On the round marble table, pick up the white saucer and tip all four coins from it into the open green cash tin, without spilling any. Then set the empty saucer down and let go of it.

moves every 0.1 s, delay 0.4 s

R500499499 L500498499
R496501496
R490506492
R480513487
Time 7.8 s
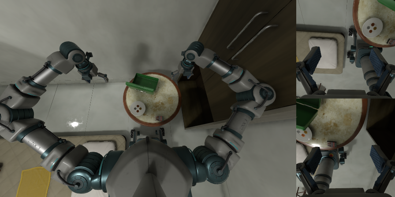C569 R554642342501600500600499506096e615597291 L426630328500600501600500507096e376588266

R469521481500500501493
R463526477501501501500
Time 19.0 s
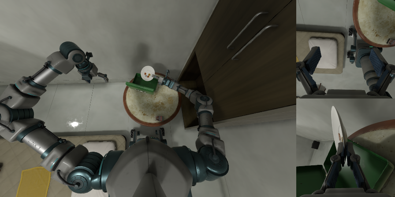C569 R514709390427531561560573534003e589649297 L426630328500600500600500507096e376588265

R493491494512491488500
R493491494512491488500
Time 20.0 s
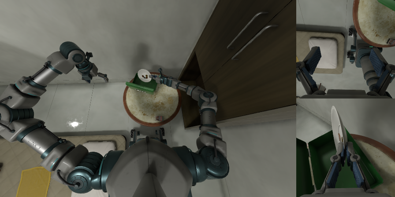C569 R507702385426541553563516576003e591640301 L426630328500600500600500507096e376588266

R495493490512491489500
R496494490513491489500
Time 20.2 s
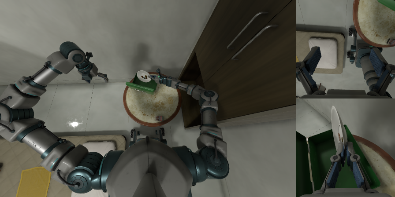C569 R505701383426543552559504581003e591638302 L426630328500600500600500507096e376588266

R496494490513490490500
R497496490512491491500
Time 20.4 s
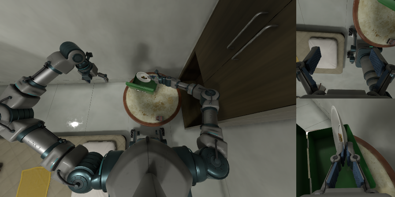C569 R504700381427546551553491584003e592635302 L426630328500600500600500507096e376588266

R498496491512492492500
R499497493509494494500
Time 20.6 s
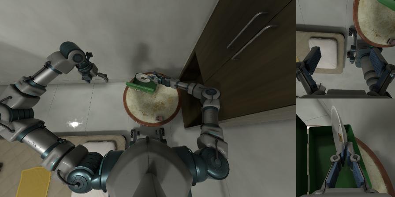C569 R503699379428547550546479586003e592633303 L426630328500600500600500507096e376588266

R500498495506496496500
hold
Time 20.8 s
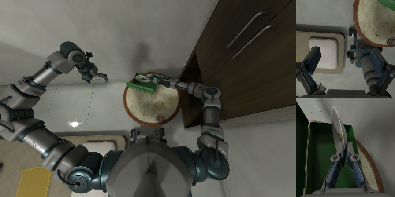C569 R502698377428549549537467587003e592631303 L426630328500600500600500507096e376588266

R500498498501499500500
hold
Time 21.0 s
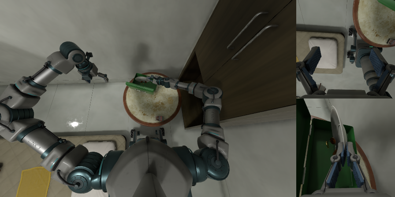C569 R501698376428549549529457585003e593631303 L426630328500600500600500507096e376588266

hold
hold
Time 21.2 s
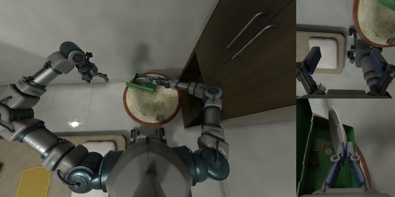C569 R501698375428549549525452584003e593630303 L426630328500600500600500507096e376588266

hold
hold
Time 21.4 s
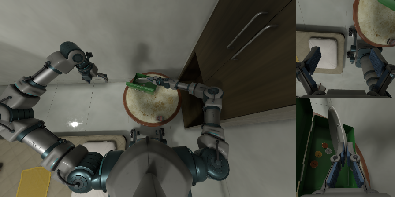C569 R501698375428549549524451584003e593630303 L426630328500600500600500507096e376588266

hold
R500489499498502502500
R498478499496504504500
R494464499493506507500
R488454498491507510500
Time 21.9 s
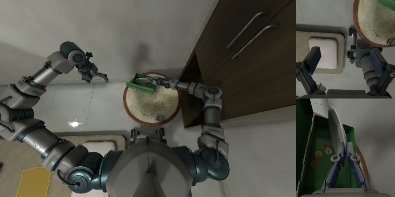C569 R501698375428549549524451584003e593630303 L426630328500600500600500507096e376588266

R484449497490508512500
R481449495489508512500
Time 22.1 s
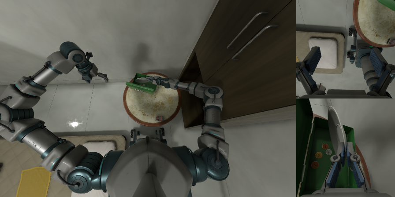C569 R500695375428549549527454585003e593629303 L426630328500600500600500507096e376588265

R480451492489509512500
R479454489489509512500
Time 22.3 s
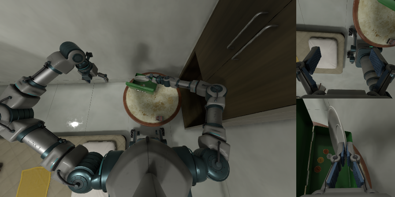C569 R499687375428548550533460586003e594624304 L426630328500600500600500507096e376588266

R480460484489509512500e495485502
R481465481489509512500
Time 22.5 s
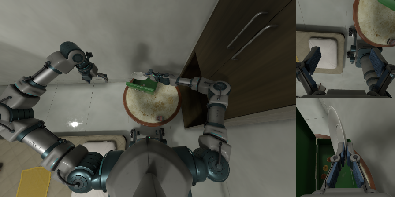C569 R495677374427546551542471586003e594618305 L426630328500600500600500507096e376588266

R482473478489509512500
R484480476489509513500
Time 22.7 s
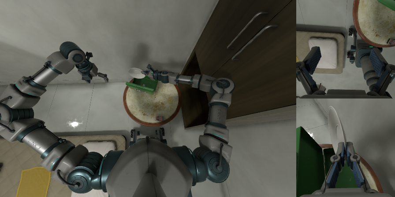C569 R490667372427544552550482585003e593612305 L426630328500600500600500507096e377588266

R486488473489508513500
R488494471489508513500
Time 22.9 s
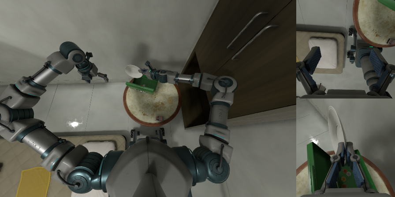C569 R486659369427542554557493582003e593607305 L426630328500600500600500507096e377588265

R490500469489509512500e499529499
R492506467488509512500
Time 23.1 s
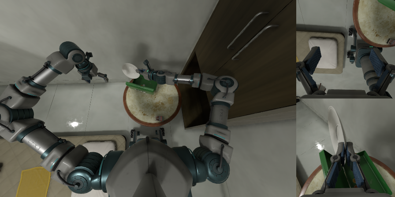C569 R482654364428541555563506578003e593607305 L426630328500600500600500507096e377588265

R494511466488509512500
R496517466489509512500
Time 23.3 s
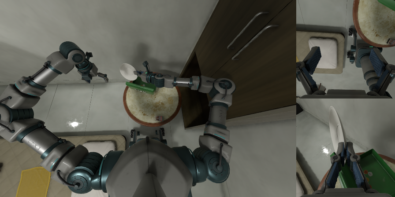C569 R479652358427539557566518573003e593612305 L426630328500600500600500507096e377588266

R498521466489509512500e497545490
R499525465489509512500e497545486
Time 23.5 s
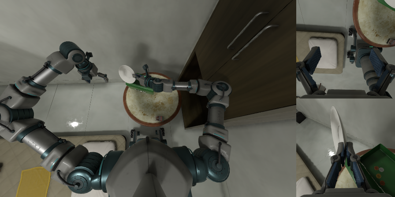C569 R477652352428538559569530566003e594618305 L426630328500600500600500507096e377588266

R501528465489509512500e497547482
R502531466489509513500e498548478
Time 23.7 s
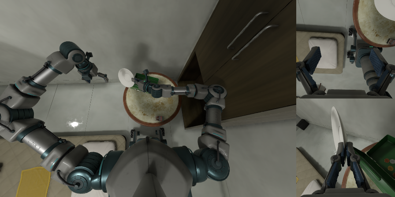C569 R476656344429537560571542557003e593626304 L426630328500600500600500507096e377588266

R504534468489509512500
R505534469489509512500
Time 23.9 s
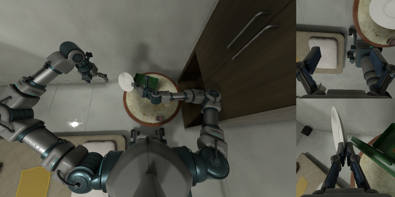C569 R475661337430536562570553548003e593636302 L426630328500600500600500507096e377588266

R505536470489509512500e500541467
R506536472489509512500e501536466
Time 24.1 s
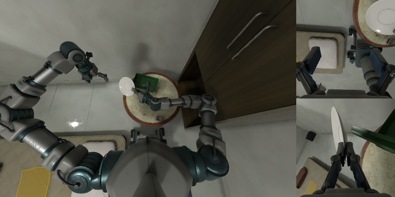C569 R475668330432535564568563538003e592646298 L426630328500600500600500507096e377588266

R507536474489509512500e502533464
R507535476489509512500e502529463
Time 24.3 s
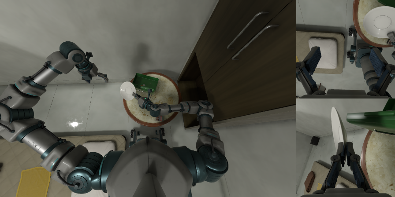C569 R476675323433535566564571528003e592656292 L426630328500600500600500507096e377588266

R507535478488509512500e502525464
R507533480488509511500e501522465
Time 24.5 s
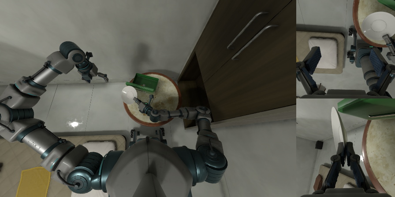C569 R477684317435535567559579517003e592666285 L426630328500600501600500507096e377588266

R507532483489509511500e501519467
R507529486489509512500
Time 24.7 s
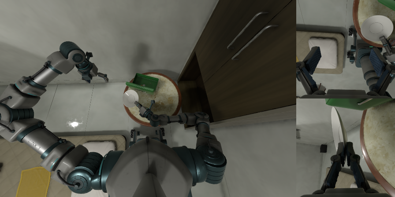C569 R479692312436535569553585506003e593673277 L426630328500600500600500507096e377588266

R507528488489509512500e499517461
R507529490491508510500e496518454
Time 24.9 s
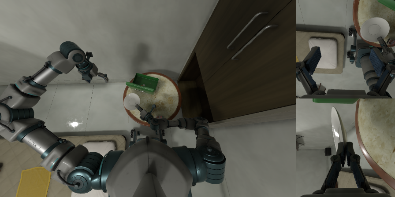C569 R480700308438536570545589494003e593679270 L426630329500600500600500507096e377588266

R509531493495505506500e496514456
R510531496e497510462
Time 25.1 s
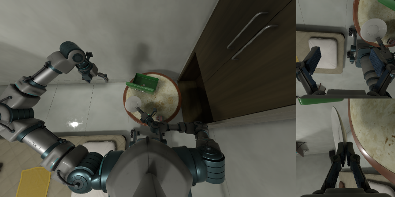C569 R481707304440537571537591484003e593683262 L426630329500600500600500507096e377588266

R509526499e496507470
R506519500e494506477
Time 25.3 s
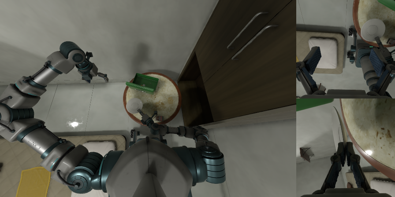C569 R483713302442538572528592474003e593686254 L426630329500600500600500507096e377588266

R503511501e493504484
R502506500e494503489
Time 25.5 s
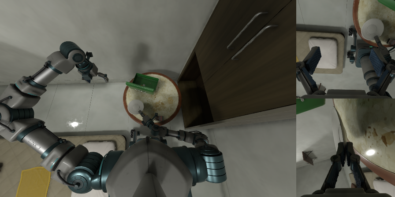C569 R485720301442538572524592470003e593690244 L426630329500600501600500507096e377588266

hold
R501499499
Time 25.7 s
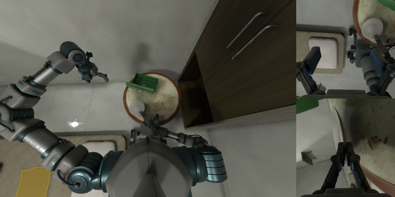C569 R486726301442538572524592471003e592691237 L426630329500600500600500507096e377588266

hold
hold
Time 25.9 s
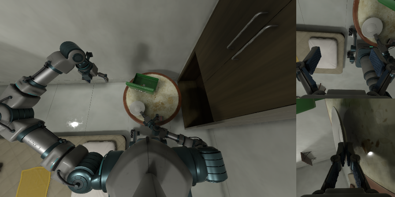C569 R486728301442538572524592470003e591692233 L426630329500600500600500507096e377588266

R500498500500500501512
hold
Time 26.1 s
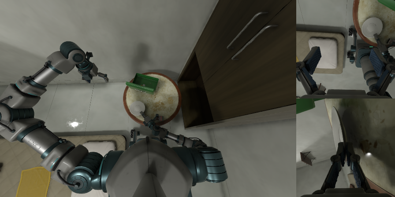C569 R487729301442538572524592470003e590693232 L426630329500600500600500507096e377588266

hold
R501499499
R503498497
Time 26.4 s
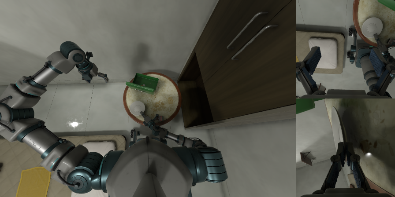C569 R487729301442538572524592470003e590693232 L426630329500600500600500507096e377588266

R505496494e502500493
R509491489e505499484
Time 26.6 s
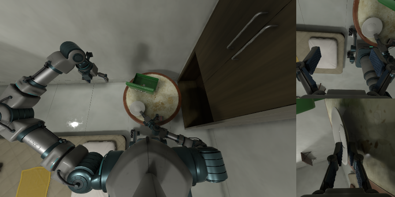C569 R486729301442538572524592470018e590693232 L426630329500600500600500507096e377588266

R513486483e511496481
R516477479e518492485
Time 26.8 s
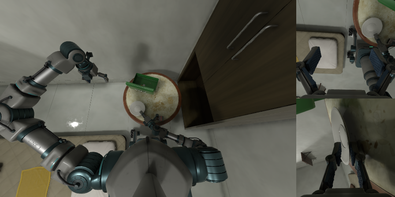C569 R487729301442538572524592470018e590693232 L426630329500600500600500507096e377588266

R517467479e522489491
R514459483500500500540e520490498
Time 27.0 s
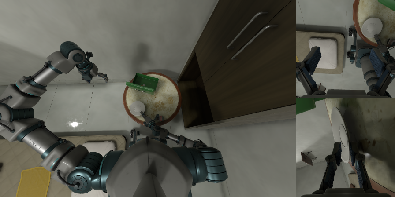C569 R488728300442538572524592470018e591692230 L426630329500600500600500507096e377588266

R509454489500500500540e515493506
R504460494501500500540e508496509
